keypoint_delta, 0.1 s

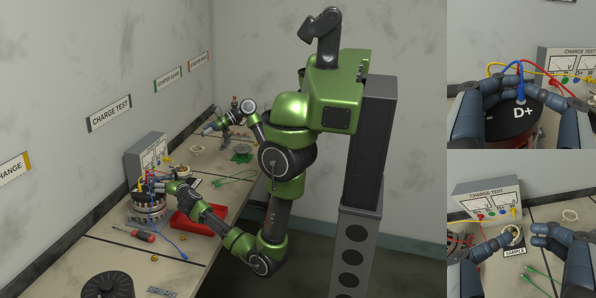R -105 706 1592, -74 54 39, 46 0 89, 24, tips 0 -21 129, 12 21 131, -12 20 131. L -290 789 1329, -86 -1 50, 50 8 86, 5, tips 0 11 127, 12 -10 130, -12 -11 130. Base. Camera 964, -1 44 90, 100 2 0

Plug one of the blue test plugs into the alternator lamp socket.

R500500500497500496501500504t500501500i500500500m500500500 L500509500498501495503502504t500489493i500509495m500510494 B500500500
